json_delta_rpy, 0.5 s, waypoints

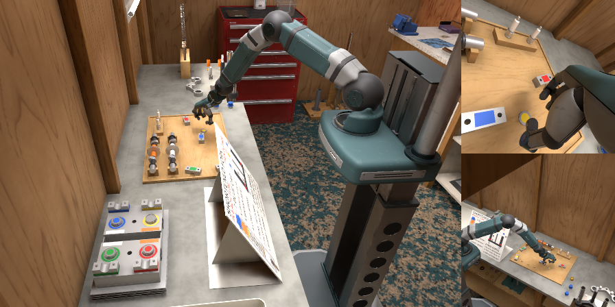R 521 -469 63, 0 1 -100, 68 -73 0, 23, tips 17 20 107, 17 74 108, 6 44 74. Base. Camera 533 873 846, -8 -81 -58, -100 9 2

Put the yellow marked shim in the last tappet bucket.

{"arm": {"position": {"x": -12.0, "y": -21.3, "z": -10.4}, "rotation": {"roll": -0.4, "pitch": 0.0, "yaw": -1.7}, "thumb": {"thumb_x": 0.0, "thumb_y": -0.2, "thumb_z": 0.0}, "index": {"index_x": 0.0, "index_y": 0.1, "index_z": 0.0}, "middle": {"middle_x": 0.0, "middle_y": -0.1, "middle_z": -0.4}}}
